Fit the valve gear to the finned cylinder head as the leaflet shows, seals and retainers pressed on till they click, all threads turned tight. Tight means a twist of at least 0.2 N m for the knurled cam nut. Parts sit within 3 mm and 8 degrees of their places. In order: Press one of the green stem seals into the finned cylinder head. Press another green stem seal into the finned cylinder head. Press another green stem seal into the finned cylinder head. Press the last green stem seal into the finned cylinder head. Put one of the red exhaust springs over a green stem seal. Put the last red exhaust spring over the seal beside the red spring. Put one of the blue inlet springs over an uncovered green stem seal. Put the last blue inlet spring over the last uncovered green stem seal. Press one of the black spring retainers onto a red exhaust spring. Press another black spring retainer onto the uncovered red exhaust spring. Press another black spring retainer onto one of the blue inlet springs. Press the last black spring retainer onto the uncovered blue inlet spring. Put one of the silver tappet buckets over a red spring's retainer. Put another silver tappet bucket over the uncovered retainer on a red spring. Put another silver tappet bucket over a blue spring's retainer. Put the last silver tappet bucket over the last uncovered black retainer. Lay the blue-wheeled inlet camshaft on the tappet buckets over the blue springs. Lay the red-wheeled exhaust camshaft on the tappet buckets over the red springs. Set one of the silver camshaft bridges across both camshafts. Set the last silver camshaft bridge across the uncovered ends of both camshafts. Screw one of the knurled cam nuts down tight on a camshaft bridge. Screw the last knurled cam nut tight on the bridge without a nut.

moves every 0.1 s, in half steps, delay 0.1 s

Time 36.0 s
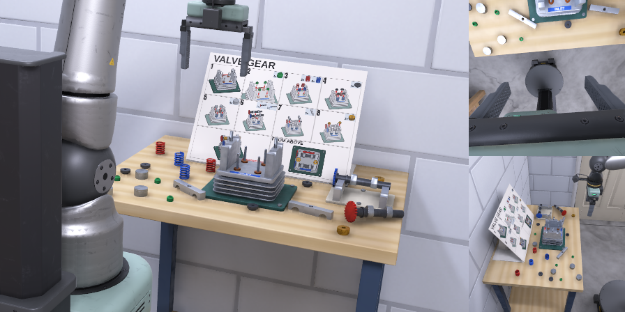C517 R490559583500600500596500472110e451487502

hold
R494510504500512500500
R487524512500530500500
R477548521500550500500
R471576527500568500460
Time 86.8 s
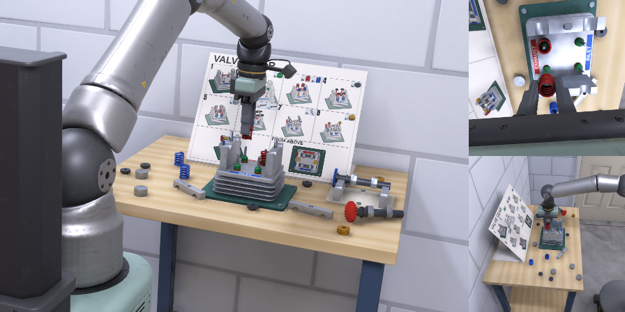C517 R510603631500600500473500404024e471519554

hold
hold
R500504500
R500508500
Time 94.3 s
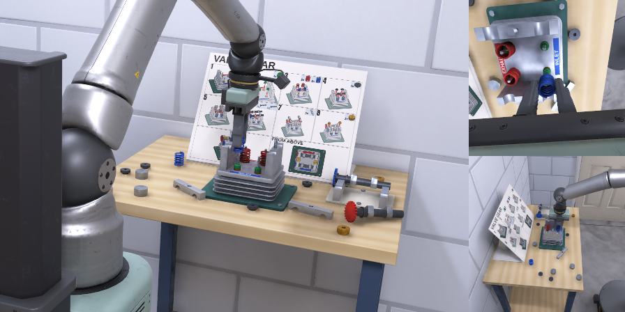C517 R506605616500600500473500404024e467508544

R500526500
R500532500
R500536500
R500534500
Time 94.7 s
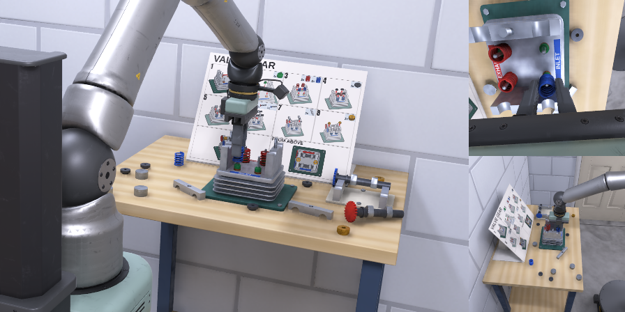C517 R506611616500600500473500404024e468510545

R500522500
R500510500
hold
hold
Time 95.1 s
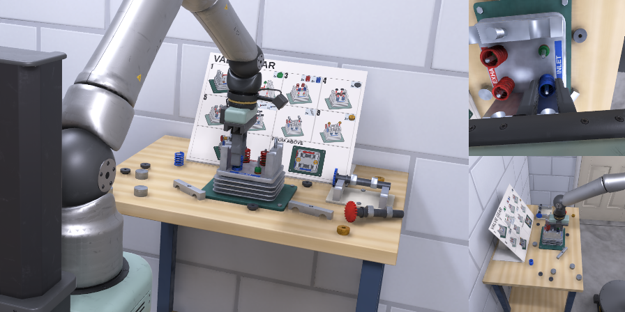C517 R506615616500600500473500404024e468511547

R500502500500500500511
hold
hold
hold
R500494500
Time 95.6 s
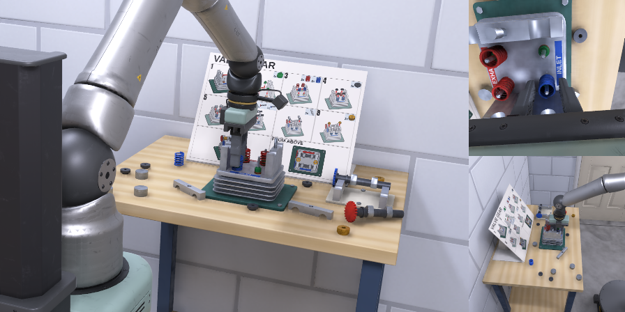C517 R506616616500600500473500404035e468512547

R500474500
R500450500
R500424500
R499412504e495478473
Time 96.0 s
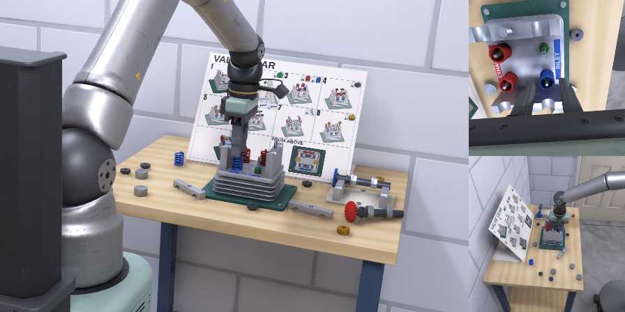C517 R506608616500600500473500404035e467510545

R487426519
R472456536
R455494558
R446522572500500500505
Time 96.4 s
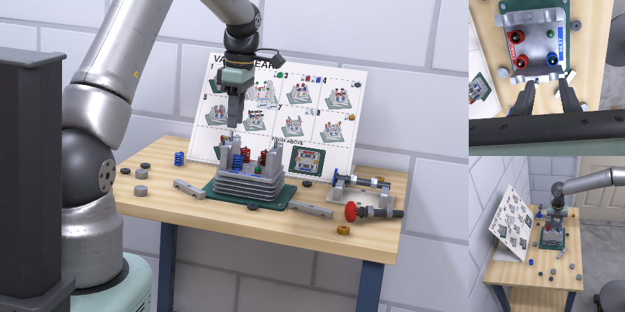C517 R501594622500600500473500404035e465507543

R442538576
R442540576
R444542575
R445544573
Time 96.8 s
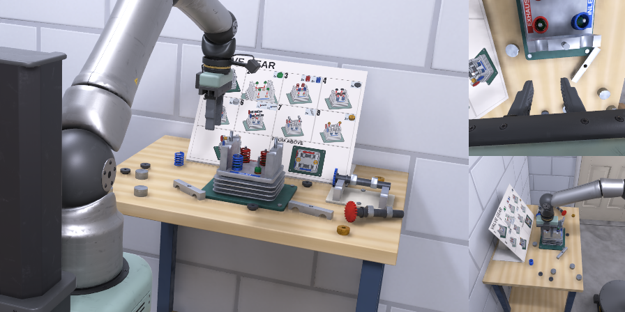C517 R489602638500600500473500404040e462517554

R446546572
R446548572
R447552568
R451554563
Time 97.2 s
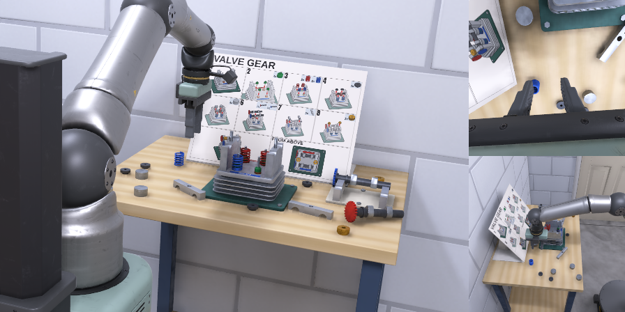C517 R477613654500600500473500404040e458532567

R465550547
R481542529
R491522512
R497506503
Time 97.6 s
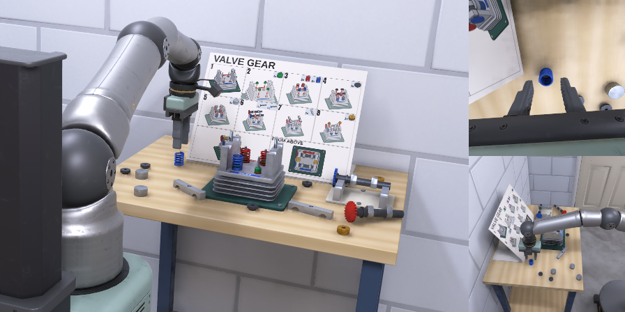C517 R470623663500600500473500404040e455548575

hold
hold
R502524501
R502546501
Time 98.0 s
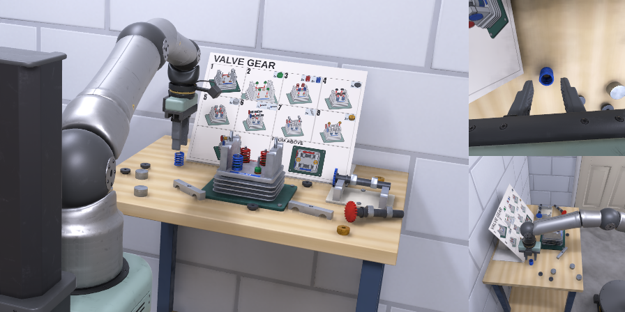C517 R470623663500600501473501404040e455549575

R500542500
R500522500
R500508500
hold
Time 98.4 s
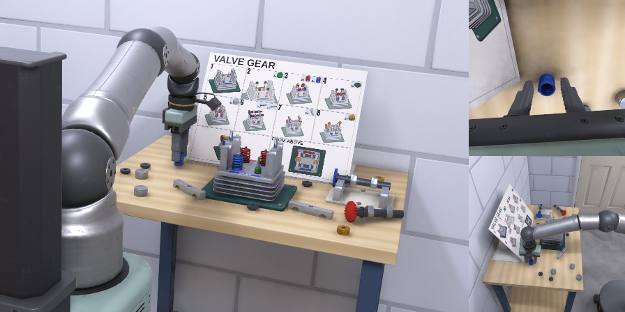C517 R470631663500600500473500404040e455552576

R500500500500500500460
hold
hold
hold
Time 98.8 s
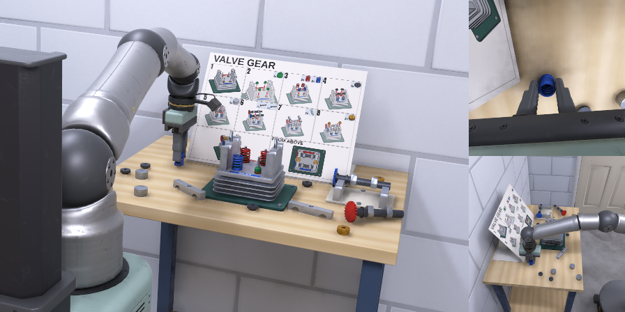C517 R470631663500600500473500404024e455552576

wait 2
R504474495
R511448487
R526426471
R539422457
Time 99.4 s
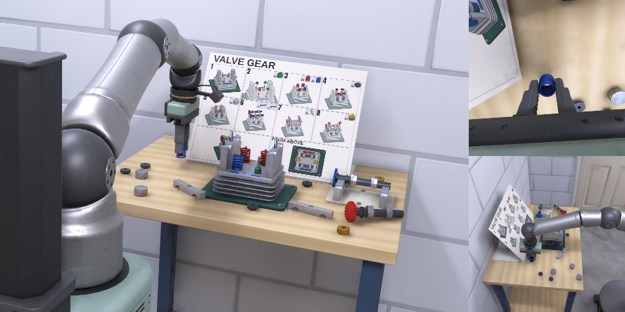C517 R472623661500600501473501404023e456548575

R549420448
R553426443
R556432440
R560438437
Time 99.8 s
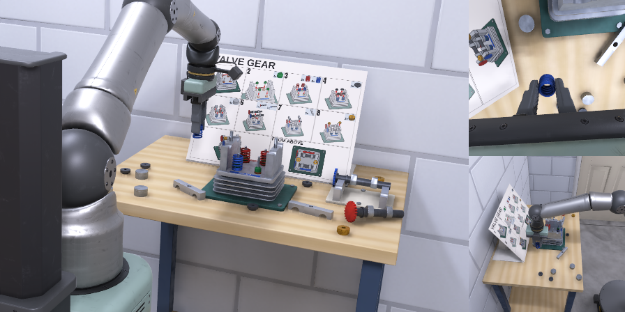C517 R483606650500600501473501404023e459530565

R560444435
R564448432
R567454429
R570462428
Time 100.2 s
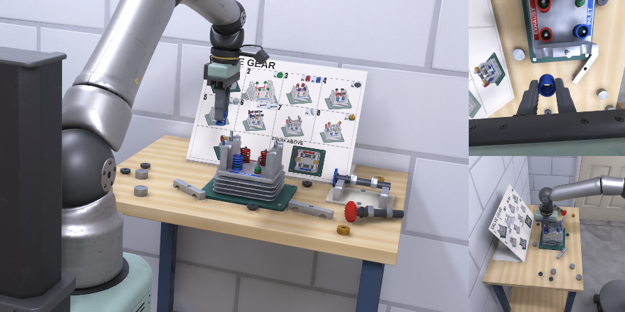C517 R497594635500600501473501404023e463517554

R570476428
R570494428
R561528433
R550556446e528496483
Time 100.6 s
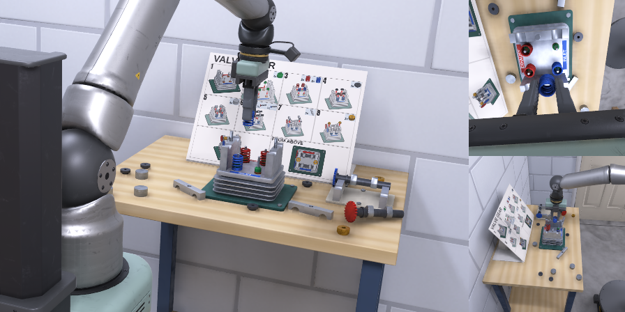C517 R512591619500600501473501404023e468509544

R531564469e524506498
R513554488
R501530496
hold
